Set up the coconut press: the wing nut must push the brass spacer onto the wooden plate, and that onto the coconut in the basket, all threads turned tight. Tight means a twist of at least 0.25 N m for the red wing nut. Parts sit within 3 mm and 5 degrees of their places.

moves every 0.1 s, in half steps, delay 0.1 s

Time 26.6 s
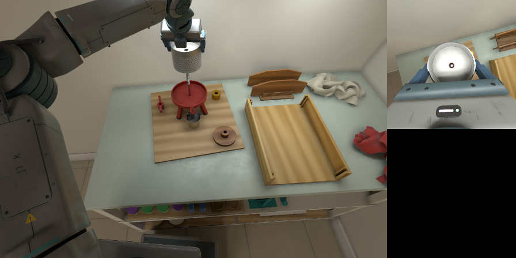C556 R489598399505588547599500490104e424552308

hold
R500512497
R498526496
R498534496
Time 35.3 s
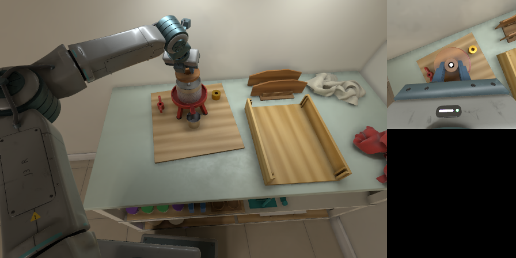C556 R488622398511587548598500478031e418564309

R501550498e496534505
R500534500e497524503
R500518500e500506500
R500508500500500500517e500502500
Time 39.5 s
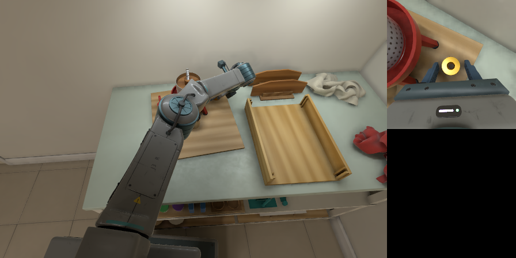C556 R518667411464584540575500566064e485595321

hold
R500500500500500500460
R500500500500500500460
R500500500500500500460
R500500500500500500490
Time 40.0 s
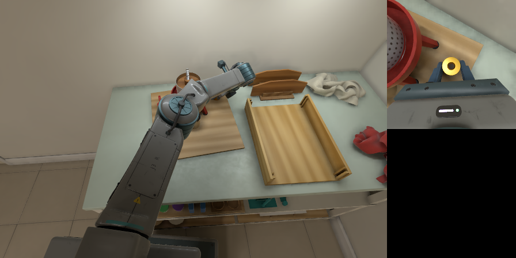C556 R518667411464584540575500566042e485595321

R503484500500500500490
R506456502500500500490
R509424505
R513398503
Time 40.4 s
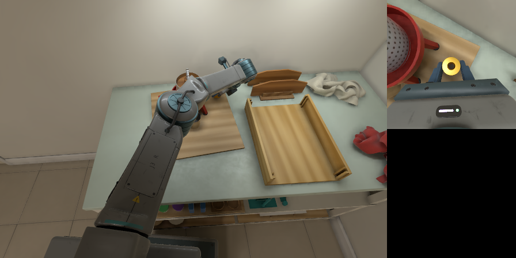C556 R519661411464584540575500566041e485593322

R512388504500502500500
R507386504500504500500
R502388501
R494386498500502500500
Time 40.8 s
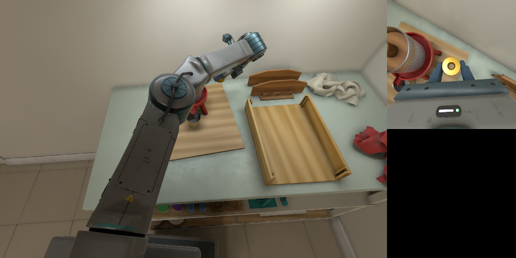C556 R521638412465584541576500565041e484580322

R475394490502502501500e458446501
R451406481502502501500e426442499
R426424473500502500500e401440494
R411444464e386446487
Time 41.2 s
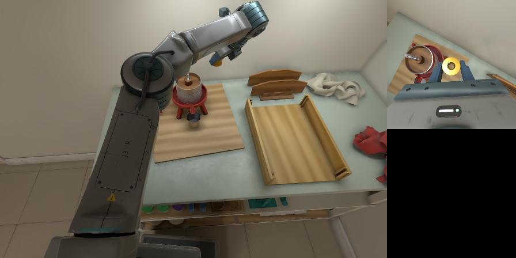C556 R514616409465584543577500564041e475567322

R404466460498502499500e382460484
R404482460500502500500
R420494466499502502500
R445498473
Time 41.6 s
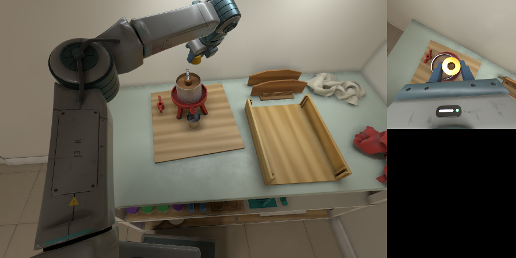C556 R493609401466584543578500562041e450557319

R469500485
R487500494500500500500
hold
hold
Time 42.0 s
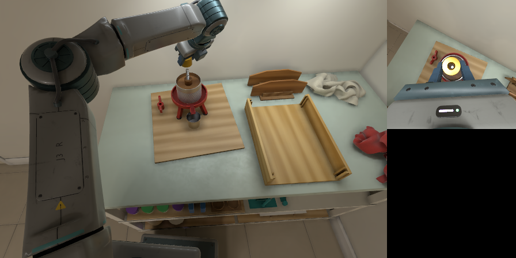C556 R487609399466584543579500562041e441555316

R500514500
R500528500
R501534498
R501534498
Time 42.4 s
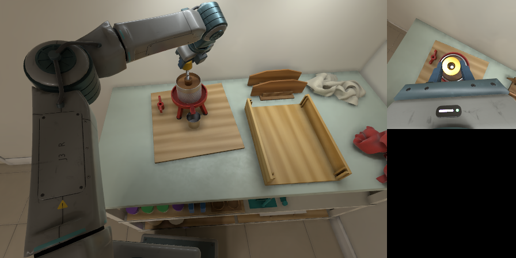C556 R487614399466584543579500562041e441557317

R500542500e495528506
R497550500
R498542499
R500528497
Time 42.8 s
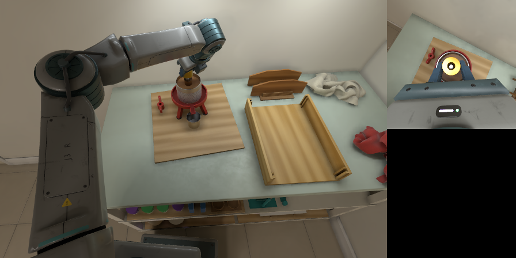C556 R487624399466584542579500562041e440562318

R501516498
R500510500500500500516
hold
hold
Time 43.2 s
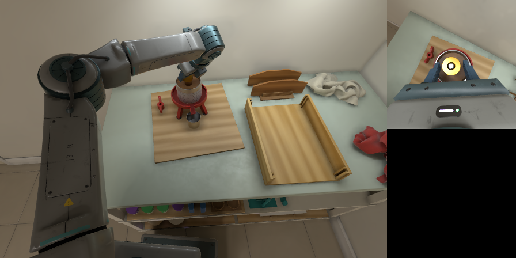C556 R487627399466584543579500562057e440564318

R503502500
hold
R500500500
hold
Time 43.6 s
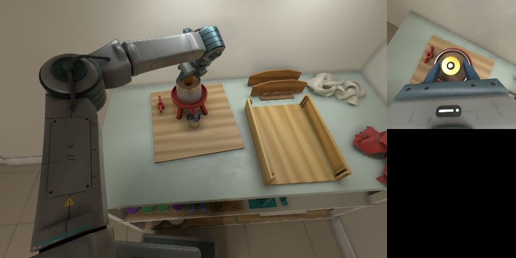C556 R487627399466584543578500562057e440564319

hold
hold
R510478488
R515454476498502499500
R498440465492510494500
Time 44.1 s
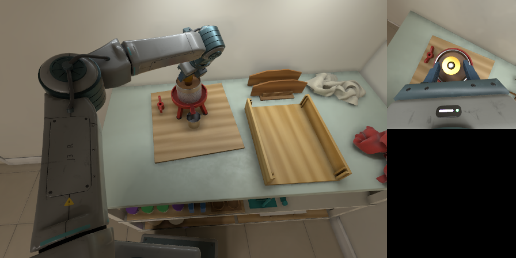C556 R488626398466584543578500562057e440563318

R471442463486516489500e442470470
R436462468480518486500e419488463
R414490476477520487500e412504459
R408520487477522487500e418524464
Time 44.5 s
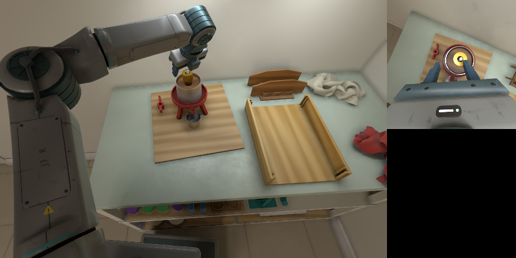C556 R482614391476590538584500554057e429557313

R414546495477522487500e433544474
R432570504478520489500
R450584511478520489500
R465594515476520491500
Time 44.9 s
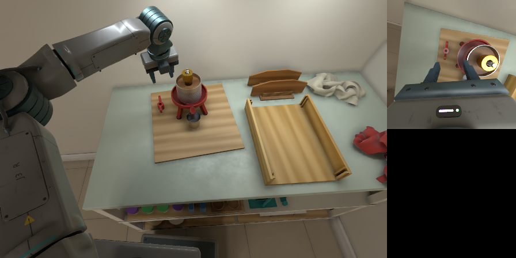C556 R464623389489596524592500539057e415565307

R473598517478520492500
R480594518479520494500e525566523
R482586516481518495500
R487564513485514496500
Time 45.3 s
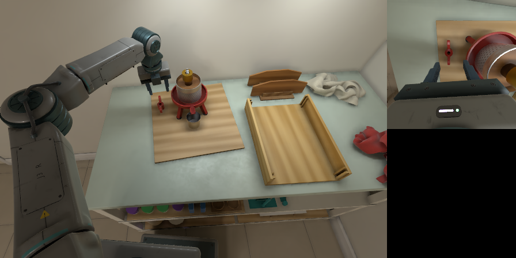C556 R457644393498600508597500525057e417579311

R491540508491510498500
R495520503
hold
R500498500500500500500
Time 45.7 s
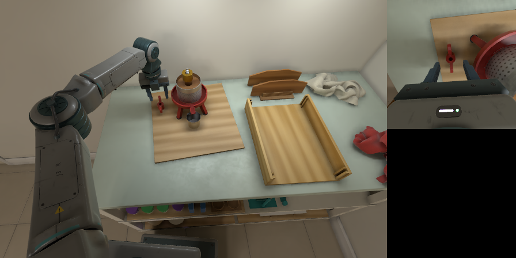C556 R455655395500600500599500517057e422586314

hold
hold
R498520499
R498540496
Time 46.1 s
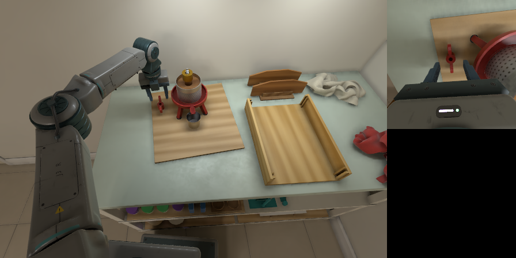C556 R455654395500600500599500517057e422586314

R498552496
R498550499
R500542500
R500530500
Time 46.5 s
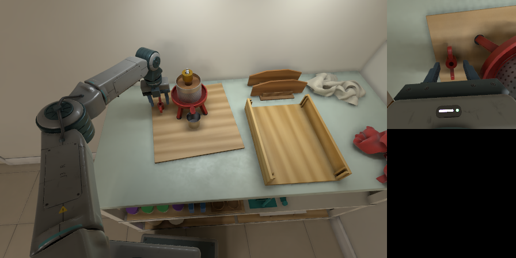C556 R454664394500600500599500517057e423591314

R500514500
hold
hold
R501500498500500500460
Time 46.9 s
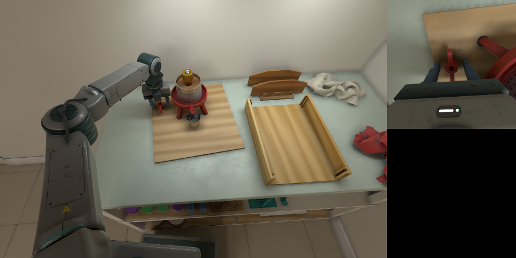C556 R454668395500600500599500517057e423593314

R500500500500500500460
R500500500500500500460
hold
R500496500
R500472500500498500500e496492499
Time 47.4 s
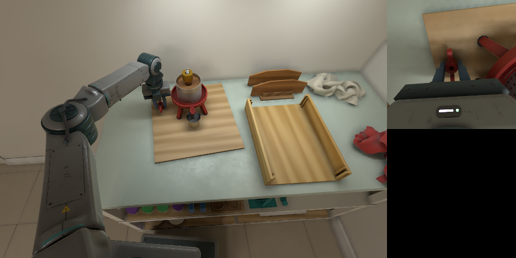C556 R454668395500600500599500517029e423593314

R500442500500494500500e493476499
R496412499500484500500e488454496
R494396498500474500500
R496388499500468500500
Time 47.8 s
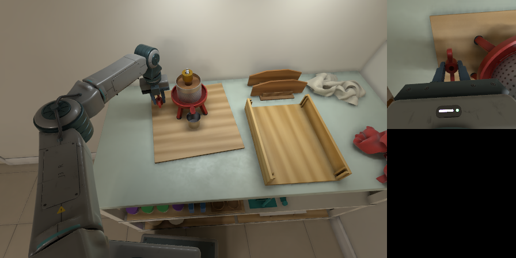C556 R454657394500600500597500523029e421587313

R497390500499466502500
R506390502499466502500e512448502
R519394502500468500500
R539402503500468500500
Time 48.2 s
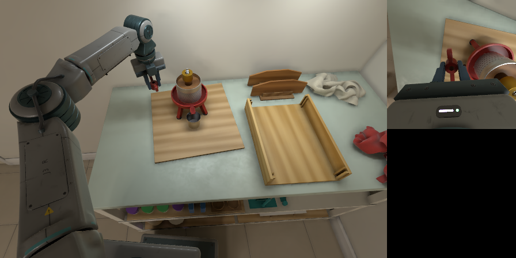C556 R454633394500600500589500547029e421575313

R559412507500468500500
R579432510500468500500
R592450511499468502500
R598470510499468502500
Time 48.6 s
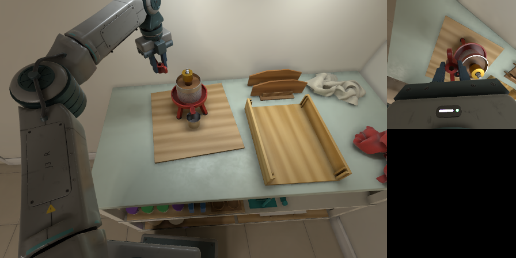C556 R466615396500600500574500567029e431565315

R595484510502470501500
R572494507503478500500
R546498504500486500500
R519498502
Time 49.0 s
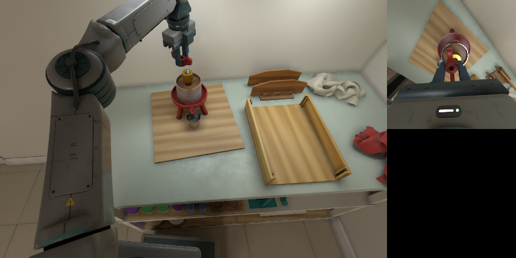C556 R486610397500600500559500581029e446562319

R506498502500498500500
hold
R498498499
hold
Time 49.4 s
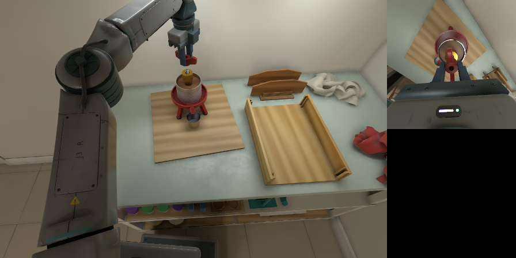C556 R488610398500600500556500583029e449562320

R500502500
R503514500
R504528498e492520501
R501528498
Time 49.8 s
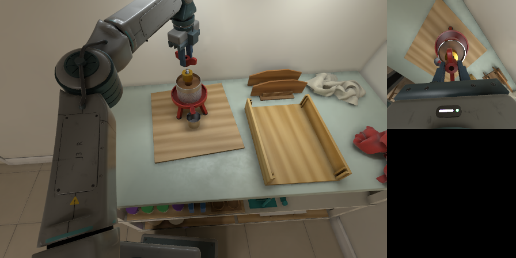C556 R488612398500600500556500583029e448563320

R498518499500504500500
R500506497500524500500
R500502500500548500500
R500500500498576499500
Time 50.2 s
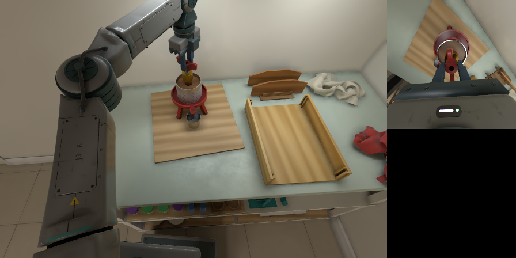C556 R488616397500600500562500579030e447566320

R500500500498598499500
R502500501498608499500
R502500501500610500500
R502500501500610500500e500512503
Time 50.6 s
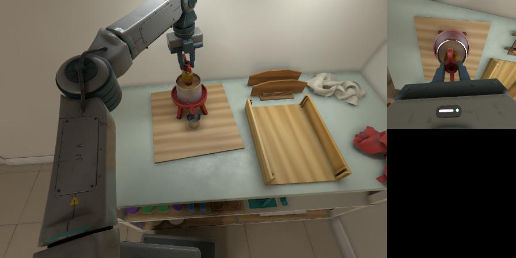C556 R488616397500600500598500522029e447566320

R502502501500602500540
R502502501500564500540
R503502500498522499540
R501500498498502499530
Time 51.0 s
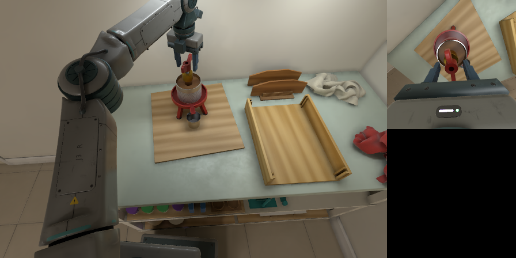C556 R488617398500600501589500455070e446568321

hold
hold
hold
hold
R522498508
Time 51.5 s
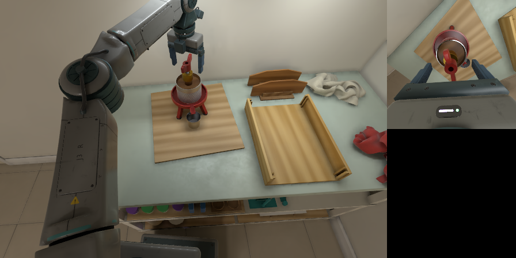C556 R488617397500600500589500454100e447568321

R548498514
R570500516
R575500509
R571500486
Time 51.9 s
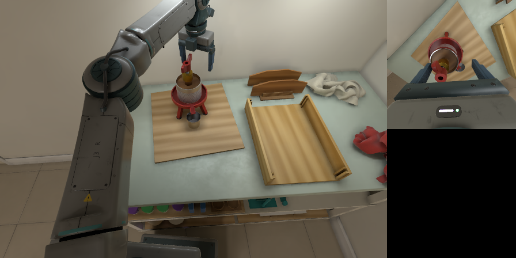C556 R499617400500600500589499455100e457568322

R560500458
R535500438
R504500429
R469500433500500500500
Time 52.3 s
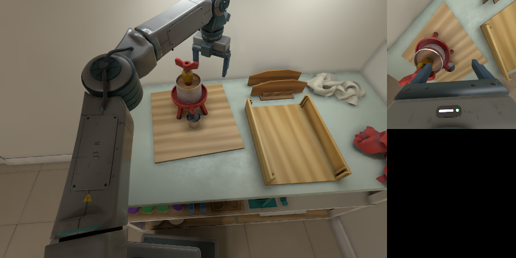C556 R510617390500600500589500454100e457567322

R445500450e413498480
R431500483e431508483
R426502515
R441502544
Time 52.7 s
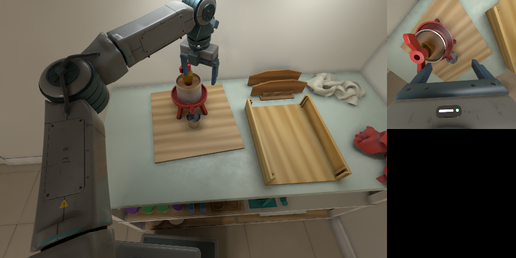C556 R498617383500600501589500454099e440566319

R464502563
R500502572
R534502566
R561502542
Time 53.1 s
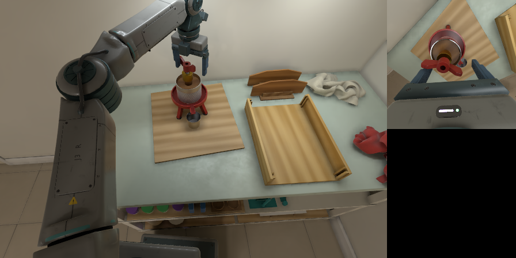C556 R493617396500600500589500455100e446568321

R573502515
R569500482
R558500454
R529500436
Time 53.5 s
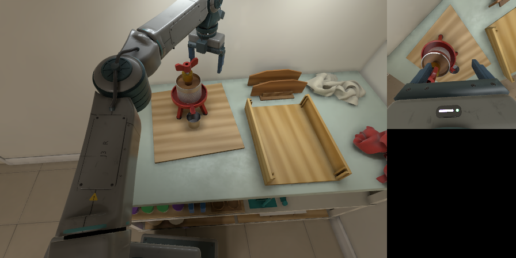C556 R507618397500600500589500455100e462568323

R497500428e418494487
R464500437e410500484
R440500456
R429502489
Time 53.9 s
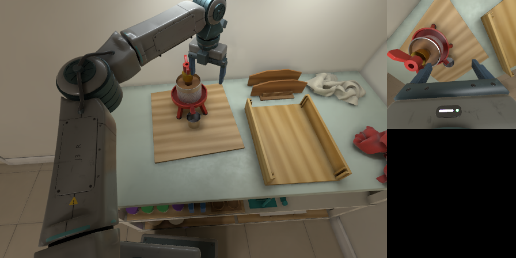C556 R504618383500600501589501454100e446567321

R430500520
R448502551
R472502570
R509502572
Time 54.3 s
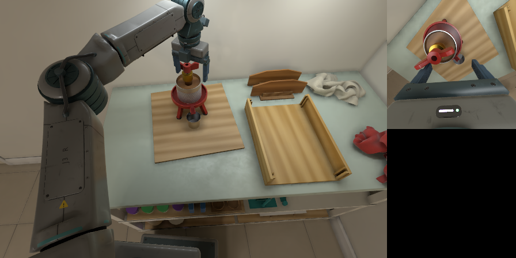C556 R492618390500600500589500454100e439567319

R539502563
R563502536
R575502507
R569502476
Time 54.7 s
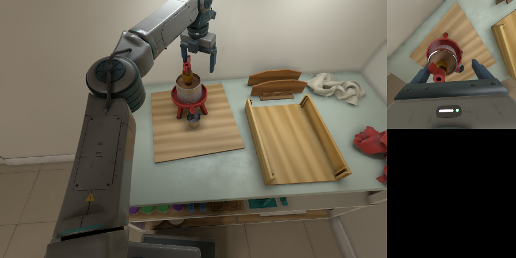C556 R501618400500600500589500455100e458569323

R553500451
R522500432e434496493
R490500427e412502488
R458502440e411496482
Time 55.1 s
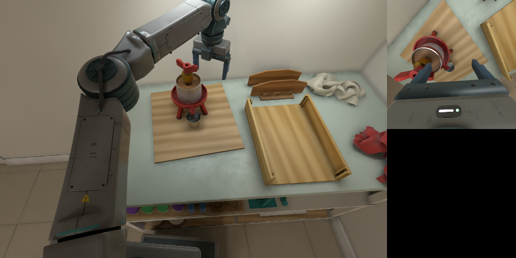C556 R509619389499600501589501454100e455568322

R438502462e420494478
R429500496e443504484
R430500528e474508494
R452502556e515506504
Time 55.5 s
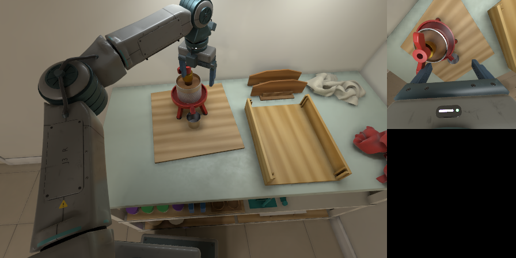C556 R496619384500600501589500454099e438568319

R477506569
R514504571
R546502558
R568500530
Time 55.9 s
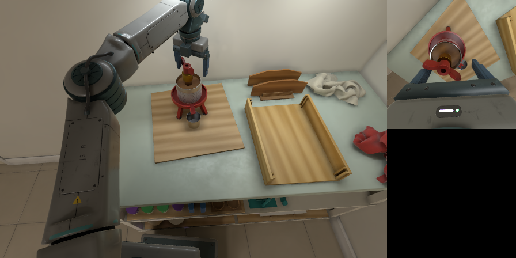C556 R494619398500600500589500455100e448569321

R577500501
R565500471
R548500444
R514500429
